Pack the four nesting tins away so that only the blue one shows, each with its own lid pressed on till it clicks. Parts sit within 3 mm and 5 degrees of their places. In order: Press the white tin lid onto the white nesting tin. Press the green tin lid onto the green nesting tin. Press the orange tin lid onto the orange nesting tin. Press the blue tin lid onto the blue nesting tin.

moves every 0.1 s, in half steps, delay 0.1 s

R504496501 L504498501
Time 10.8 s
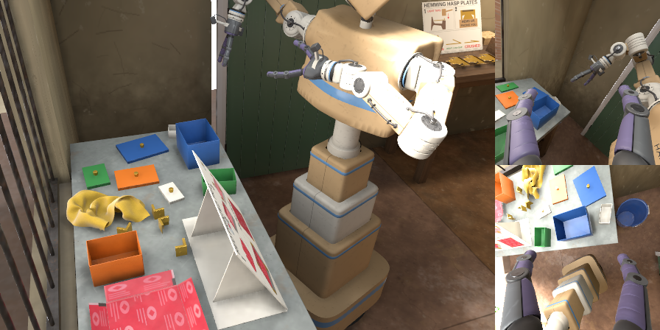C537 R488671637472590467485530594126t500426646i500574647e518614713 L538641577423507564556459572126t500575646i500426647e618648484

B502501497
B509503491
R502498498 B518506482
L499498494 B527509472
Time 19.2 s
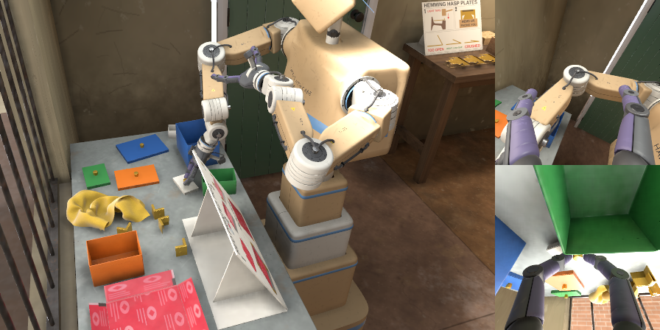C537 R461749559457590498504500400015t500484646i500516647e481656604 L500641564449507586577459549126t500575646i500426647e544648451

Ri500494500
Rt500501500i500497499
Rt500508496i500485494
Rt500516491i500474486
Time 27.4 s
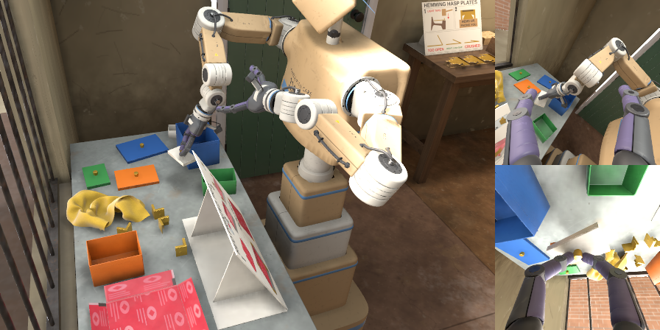C537 R455719568457590492516500401009t500487645i500513646e476626621 L502645523440525576554442561126t500575646i500426647e584641431

R454474600500462500500 L510508385498468470500
R457488605500462500500 L510508385497462468500
R466496607502462500500 L513510389495454468500
R472498610500460500500 L515512388489448468500
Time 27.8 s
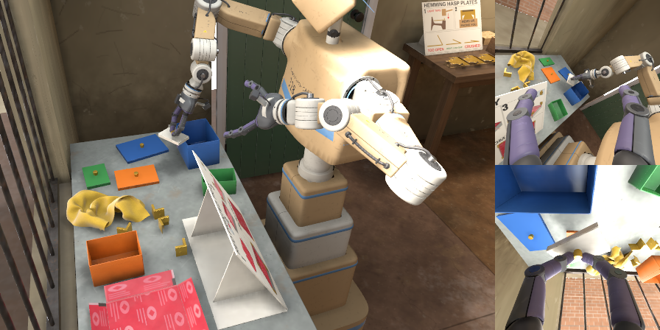C537 R446714588460590481542500409009t500487645i500513646e476626652 L504648499431540560524434571126t500575646i500426647e600638431

R481498614500460500500 L518512392483444467500
R488498615500460500500 L519510396478442466500
R496498599500466500500 L520508410477450470500e462456504
R500498578500472500500 L517506427479462476500e464456506
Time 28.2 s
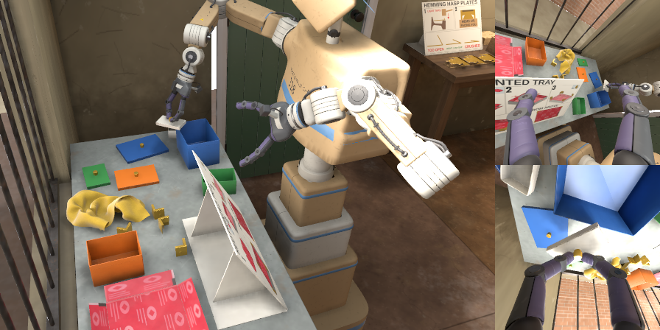C537 R443714610467590471565499424009t500487645i500513646e488631679 L508651476425560527481441579126t500575646i500426647e599633431

R504498569500476502500 L517504435479470478500e473448510
R504500569500478502500 L517504437479474476500e487432515
R507502572500478500500 L521504434480474472500e501418522
R510502574502478500500 L522504430480474472500e504414530
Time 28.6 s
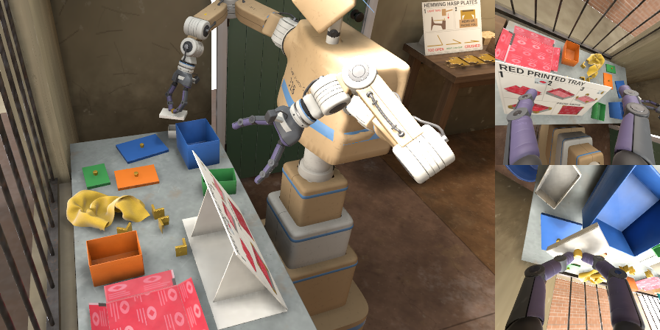C537 R443714624472590466577500436009t500487645i500513646e497635690 L511653462433574504457457579126t500575646i500426647e597621434

R511520569502478500500 L523504428481476469500e501420533
R509548560500482500500 L521504428486480470500e495428534
R508568545500486500500e510532508 L518502441491484475500e490444529
R507570531502490500500 L512500463493490485500e490464519
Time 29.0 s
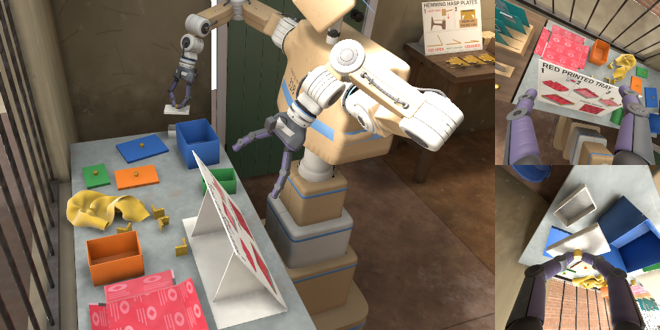C537 R445719636477590463585499447009t500487645i500513646e502639694 L515655450448585488440474576126t500575646i500426647e598610439

R506554519502494502500 L508498482496494493500
R504530509
R505512503
R502500500500500500500
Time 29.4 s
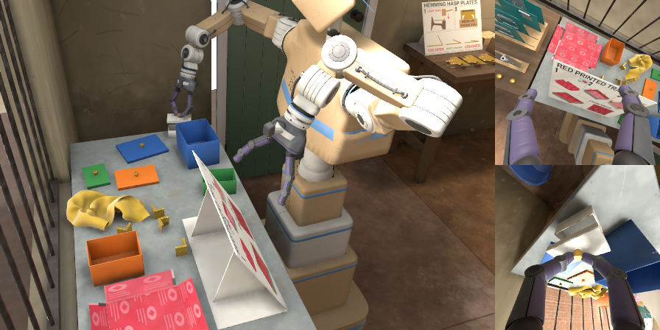C537 R445731641479590462587500451009t500487645i500513646e502643694 L517655444455588484435480573126t500575646i500426647e597606441

hold
hold
hold
hold
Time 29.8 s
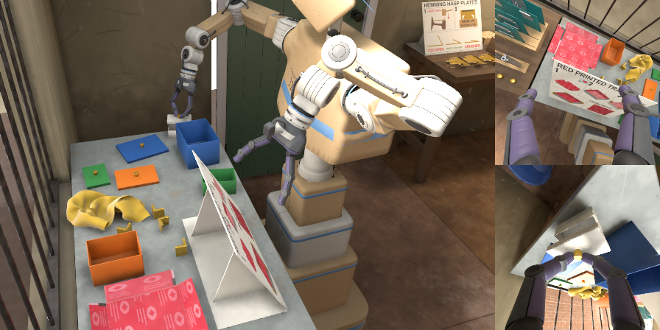C537 R445732641479590462587500451009t500487645i500513646e502643694 L517655444455588483434480573126t500575646i500426647e597605441

hold
hold
R503496497 L504498499
hold
R502496498 L504496499
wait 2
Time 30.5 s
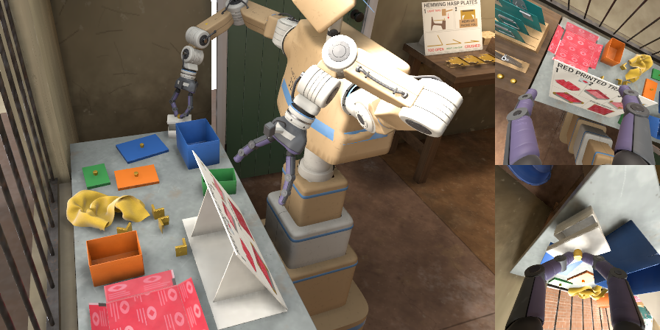C537 R445732641479590462587500451009t500487645i500513646e502643694 L517655444455588484434480573126t500575646i500426647e597605441

R502512502492500502500
R503526503484500503500
R503532505487500505500
R503526503
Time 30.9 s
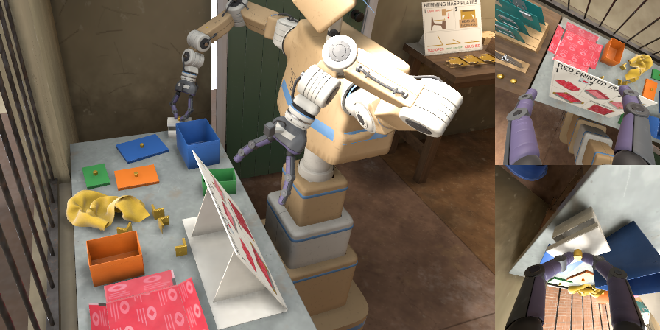C537 R445736641478587456587498451009t500487645i500513646e503645694 L517655444455588484434480573126t500575646i500426647e597605441

R502518502
R502512498
R499506496500500500500
R497502495502500500500e490508492
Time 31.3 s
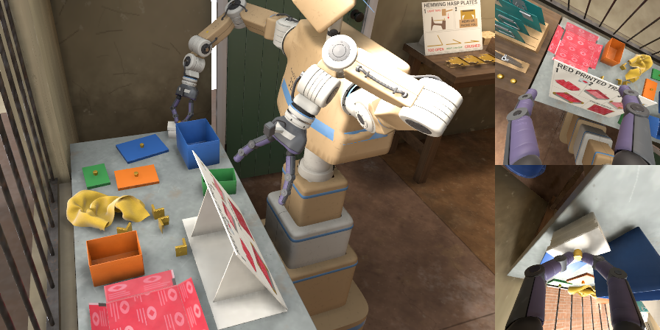C537 R445740641477587456587498452009t500487645i500513646e502646693 L517655444455588484434480573126t500575646i500426647e597605441

R497502495505500497500
R499506496509500496500
R501508496509500496500
R502512500
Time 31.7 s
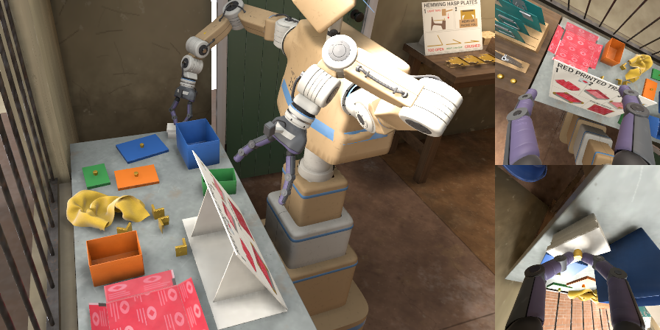C537 R444742640480589460587498452009t500487645i500513646e499646691 L517655444455588483434480573126t500575646i500426647e597605441

R502516500504500499500
R502522502 L504498501
R504522501
R504518501
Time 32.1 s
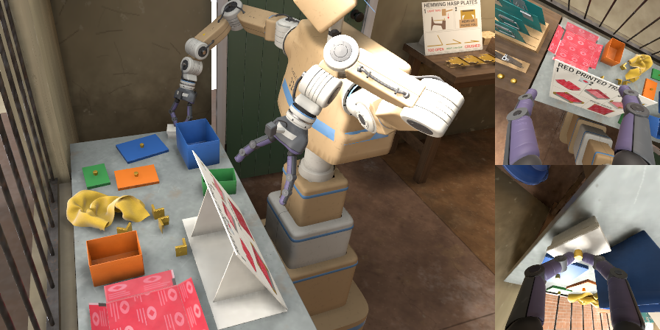C537 R444743640479590461587500451009t500488644i500513645e498647690 L518655444455588484435480573126t500575646i500426647e597605441

R504510501
R504496501
R504478501
R502458502
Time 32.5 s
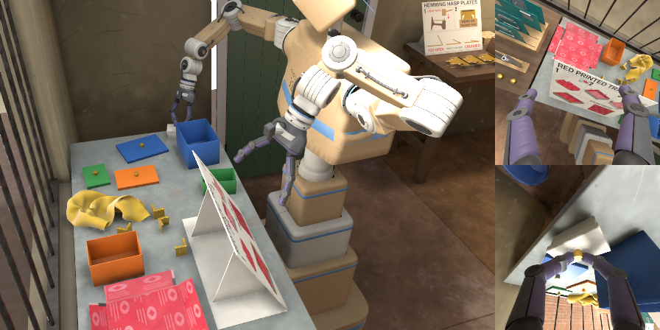C537 R444742640480590462587499452009t500488645i500513646e498646691 L516655444455588484434480573126t500575646i500426647e597606441

R504438501
R504434499
R504456499
R502482500
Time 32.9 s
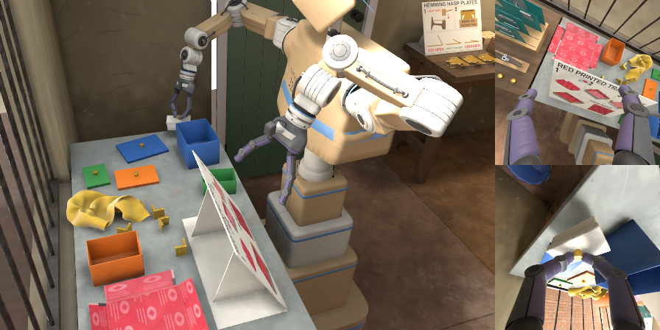C537 R445731640480590462587499451009t500488645i500513646e502644694 L517655444455588483434480573126t500575646i500426647e597606441

hold
hold
R502496500
hold
R502492500
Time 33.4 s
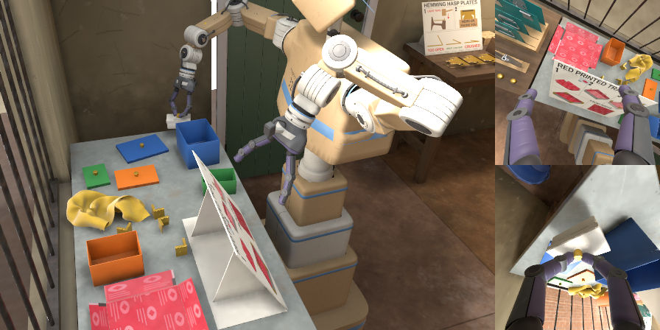C537 R445731640480590461587499452009t500488645i500513646e501644694 L517655444455588483434480573126t500575646i500426647e597606441

R503474495
R506450491
R509420486
R511400477
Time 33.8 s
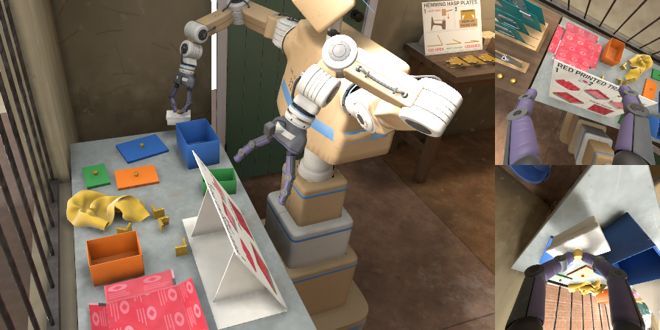C537 R445724639480590461587499451009t500488645i500513646e502643694 L517655444455588483434480573126t500575646i500426647e597606441

R519408457
R529436436500498498500
R539464414500496498500e470476474
R546486400500496498500e460474468
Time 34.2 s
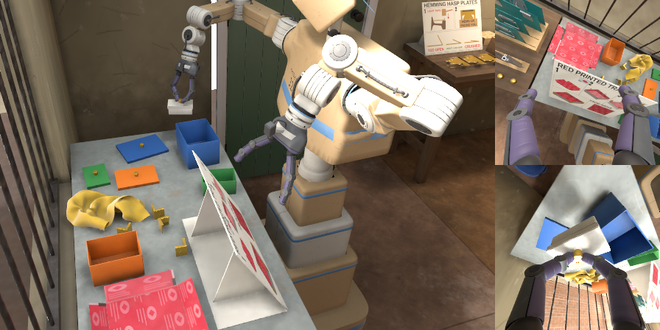C537 R450708627480590461588499452009t500488645i500513646e501638693 L517655444455588483434480573126t500575646i500426647e597605441

R550494391500496500500
R552496389
R551498393498496498500
R551496393498496498500
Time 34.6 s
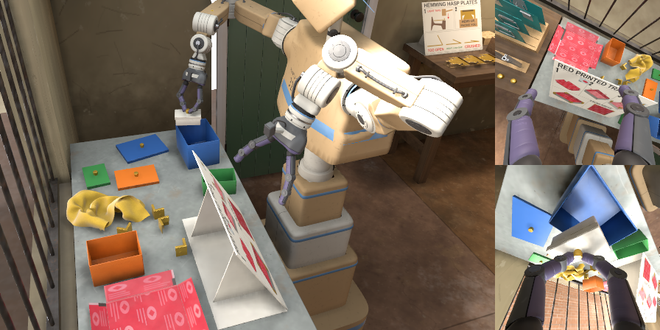C537 R460708605481590461589499454009t500487645i500513646e490633682 L517655444455588483434480573126t500575646i500426647e597605441

R552498391498496498500
R550496391498496500500e445476393
R549500394500496500500
R549506395
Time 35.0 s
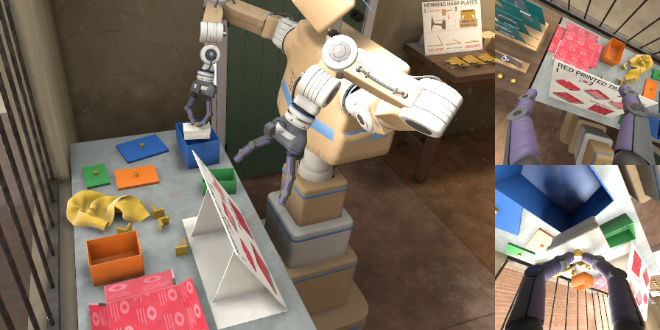C537 R469708585482590460590498456009t500487645i500513646e481630667 L517655444455588483434480573126t500575646i500426647e597606441

R548524400498498498500
R544538409498496500500
R539546422
R531540436498498500500e493528418
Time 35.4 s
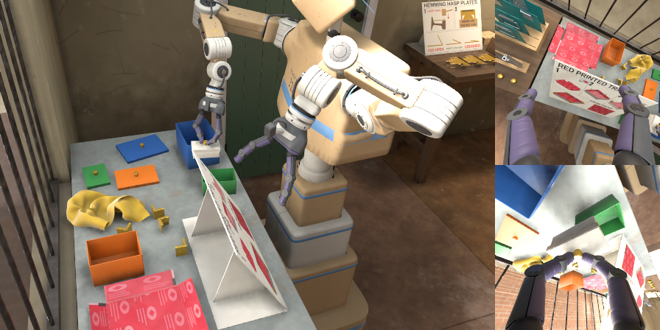C537 R479715563484590460591498458009t500488645i500513646e473632638 L517655444455588484434480573126t500575646i500426647e597606441

R520526461e498518451
R511512483
R503502497
hold
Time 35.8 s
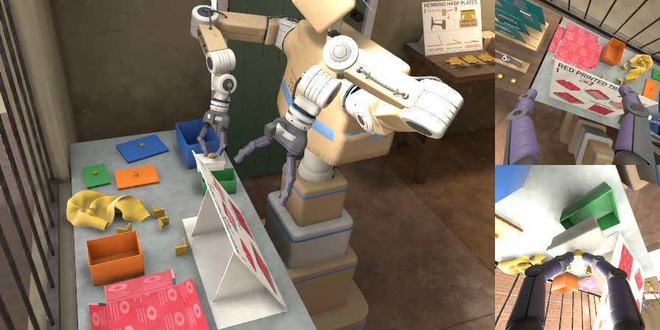C537 R482719557484590460591498458009t500488645i500513646e473635631 L517655444455588484434480573126t500575646i500426647e597606441

hold
hold
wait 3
R501498506
hold
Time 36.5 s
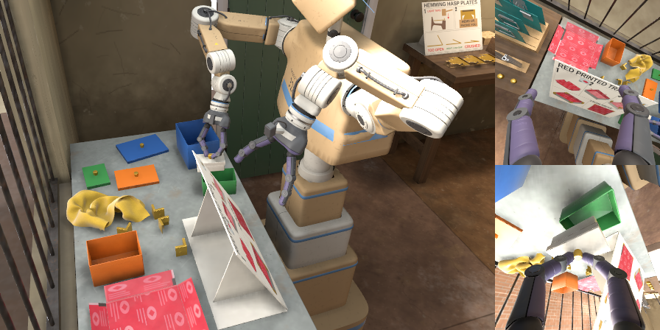C537 R482719557484590459591498458009t500488645i500513646e473635631 L517655444455588484434480573126t500575646i500426647e597606441

hold
hold
R525502503 Lt500488500i500512500
R547510502
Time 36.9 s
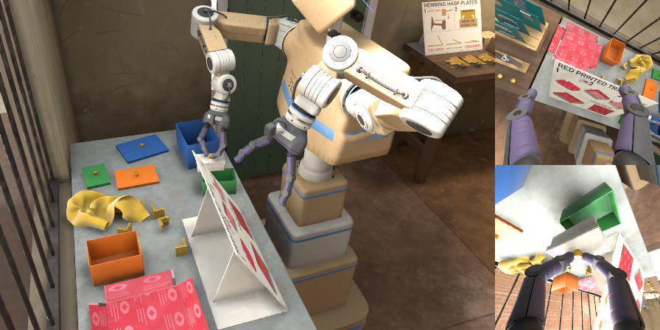C537 R483720557484590459591498458009t500488645i500513646e473635630 L517655444455588484434480573126t500572646i500428647e597606441

R544530503502498500500 Lt500489500i500511500
R523552503 Lt500493499i500510499
R507572503500500500500 Lt500494500i500511500
R501580504e502566500 Lt500494500i500511500
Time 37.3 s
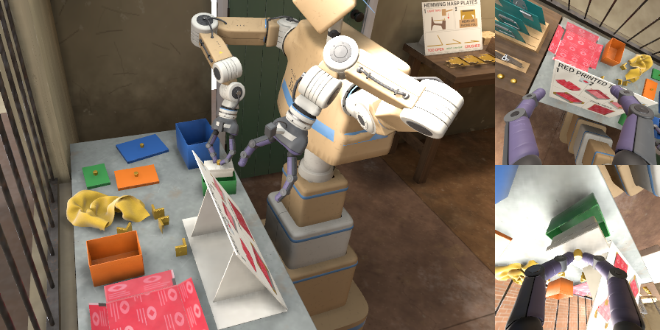C537 R489730557484590460591498459009t500488645i500513646e473643626 L517655444455588484434480573098t500559646i500444647e597606441

R501568504 Lt500494500i500512500
R503546503 Lt500493500i500512500
R502526502 Lt500493500i500511500
R500516502 Lt500492500i500512500
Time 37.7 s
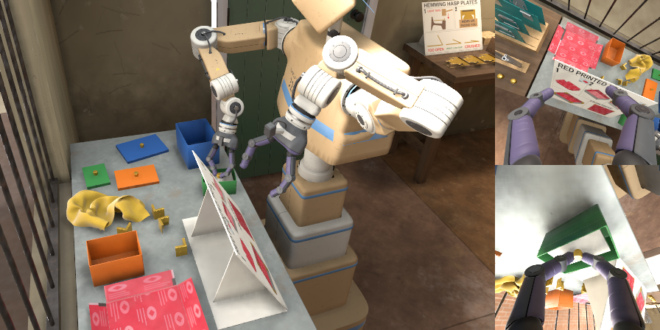C537 R489741557484590460591498459009t500488645i500513646e473652626 L517655444455588484434480573077t500551646i500457647e597606441

Lt500492500i500512500
R501504504 Lt500492500i500512500
Lt500492500i500512500
Lt500490500i500511500
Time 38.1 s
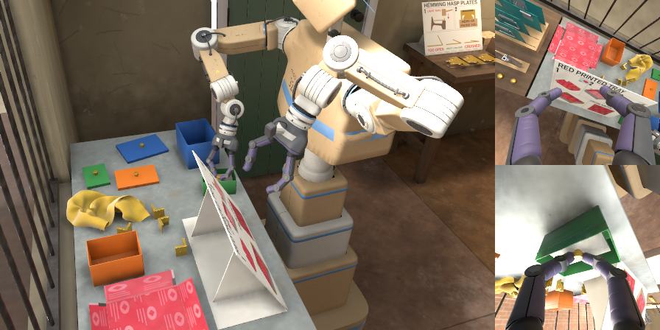C537 R489742557484590460591498459009t500488645i500513646e473653627 L517655444455588484434480573054t500541646i500470647e597605441

Lt500488500i500506500
Lt500488500i500505500
Lt500488500
Lt500495498i500510497
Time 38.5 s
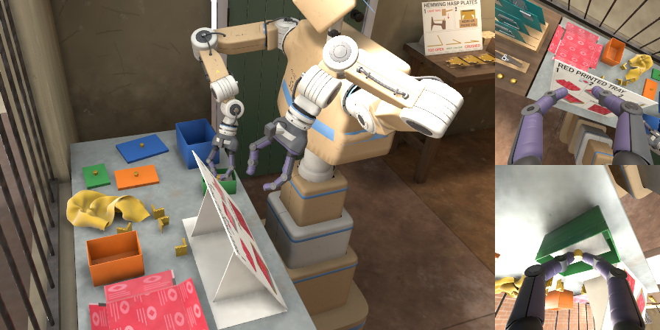C537 R489742557484590460591498459009t500488645i500513646e473653627 L517655444455588484434480573033t500527646i500478647e597605441

Lt500496500i500501500
Lt500494498i500509497
L501496504t500487497i500515495
L499496506t500499501i500496501
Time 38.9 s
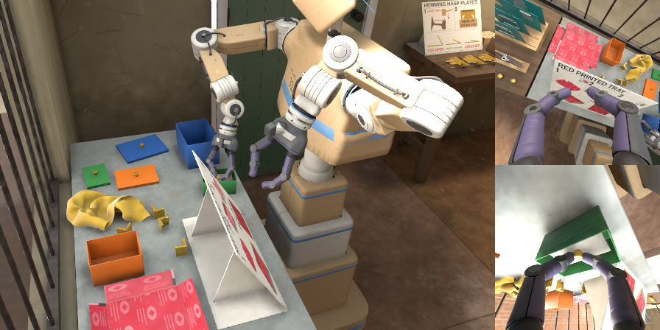C537 R489742557484590460591498459009t500488645i500513646e473653627 L517655444455588484434480573016t500519644i500487644e597605441

Lt500503502
hold
hold
hold
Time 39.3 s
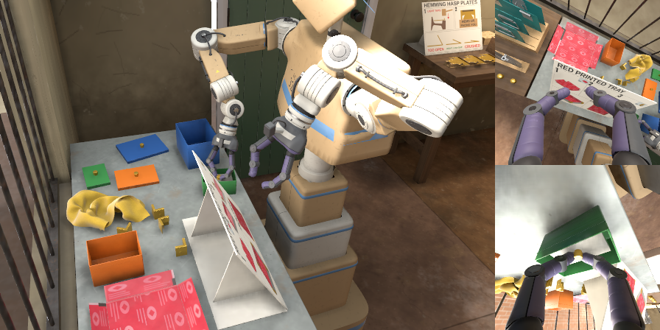C537 R489742557484590460591498459009t500488645i500513646e473653627 L517655444455588484434480573026t500522646i500479647e597605441

R501500504t500510495i500484493
R501498504t500501500i500499500
Rt500498500i500502500
Rt500497500i500502500
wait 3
R500482502
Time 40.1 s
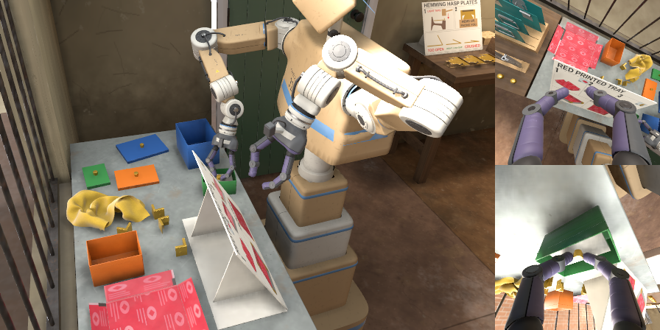C537 R489742557484590460591498459014t500485644i500516646e473653627 L517655444455588484434480573027t500522646i500478647e597605441

R500462502t500495501i500505500
R502434502t500494501
R502414502e501428494
R502412502
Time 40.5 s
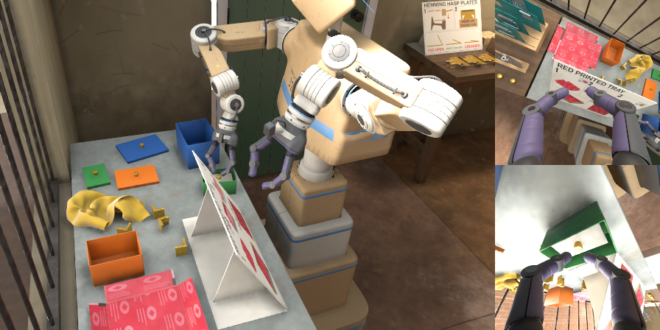C537 R489733557484590460591498459023t500480645i500520646e473643627 L517655444455588484434480573027t500522646i500478647e597605441

R502424502i500501501
R500450502t500499501
R500472502
R500488502
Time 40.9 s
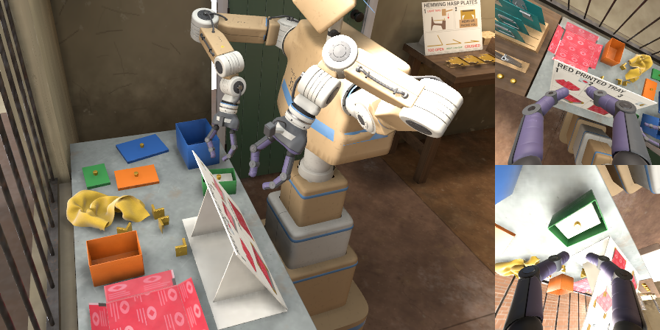C537 R489720557484590460591498459026t500479646i500521647e473635627 L517655444455588484434480573027t500522646i500478647e597605441

hold
hold
hold
B500500498
B501499492
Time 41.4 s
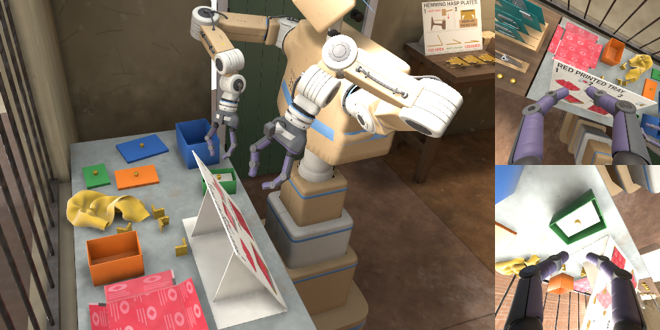C537 R489719557484590460591498459027t500478646i500521647e473634627 L517655444455588484434480573027t500522646i500478647e597605441

B502497482
B503496472
B503495463
B504493454
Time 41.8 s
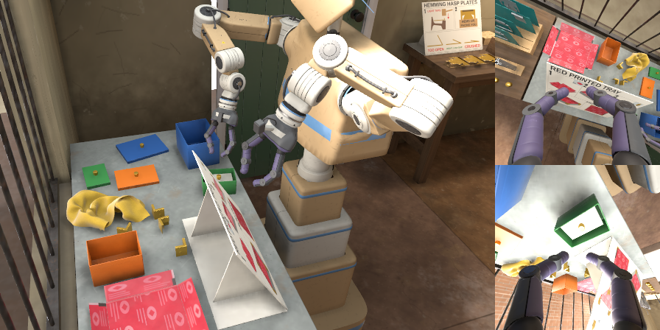C537 R487719562482590461589498455027t500478646i500521647e475634632 L510655448454588486438480576027t500522646i500478647e590605441

B504492446
B505491438
B506490432
B506489426
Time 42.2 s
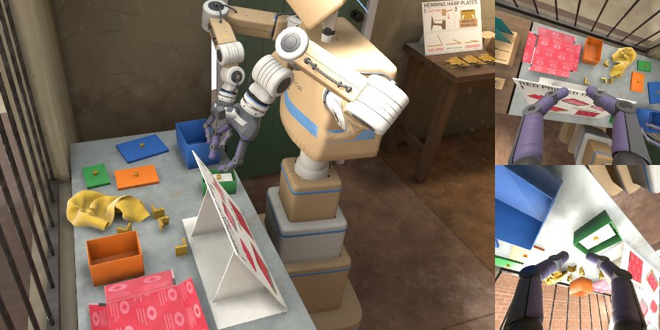C537 R484719580476590464580498440027t500478646i500521647e485634654 L487655464453588494452480585027t500522646i500478647e560605444

B506488421
B507487417
B507487416
B507487414
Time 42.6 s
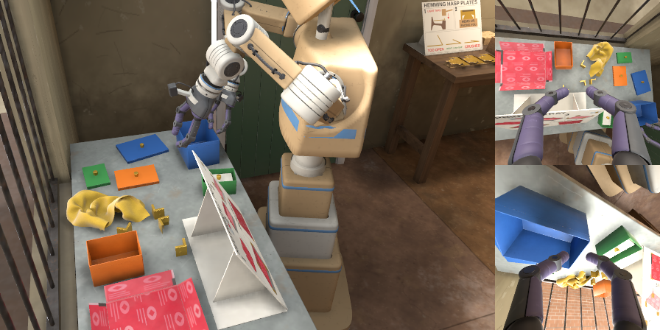C537 R484719604468590471564498424027t500478646i500521647e503634676 L461655490452588505472480594027t500522646i500478647e527605455

B507487413
B506487415
B506487415
B506488420
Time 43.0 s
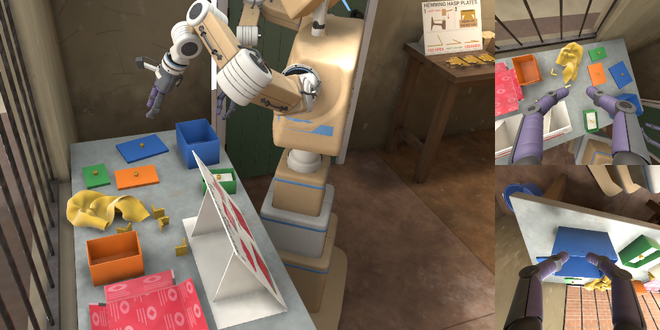C537 R491719629462590479544498410027t500478646i500521647e526634695 L440655525455588516496480598027t500522646i500478647e496605474

B506489424
B506490430
B506490435
B505491443
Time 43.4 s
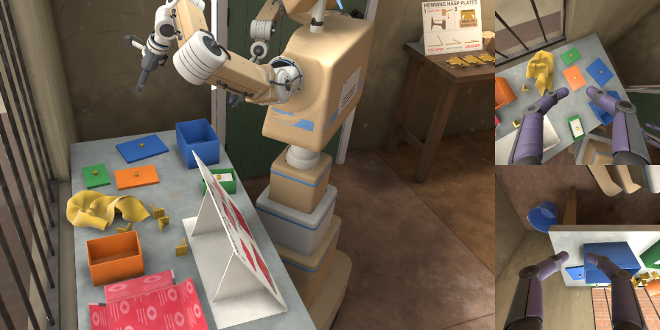C537 R501719649459590488524498403027t500478646i500521647e549634706 L430655558459588525517480597027t500522646i500478647e474605495

B504493452
B503494460
B502496469
B502497479
